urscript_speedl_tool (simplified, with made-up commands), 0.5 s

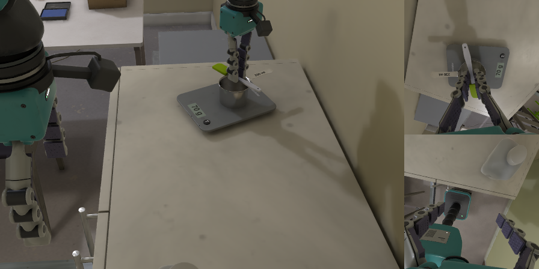R -167 380 342, 0 100 0, 9 0 -100, 116. L 85 564 883, 0 100 0, -73 0 -68, 12. Camera 668, 0 65 76, 100 -1 0

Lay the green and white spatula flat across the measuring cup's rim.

right: speedl(in_tool([0.000, 0.000, 0.000, 0.00, 0.00, 0.00]), a=5)
right: rq_move(0)
left: speedl(in_tool([0.001, 0.000, 0.021, 0.00, 0.00, 0.00]), a=5)
left: rq_move(255)
